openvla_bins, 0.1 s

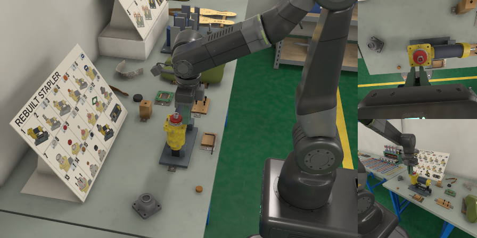R 22 -3 1126, -1 78 63, 20 -61 76, 10. Base. Camera 1673, 1 -78 -62

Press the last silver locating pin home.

128 131 131 128 128 128 24 128 128 128
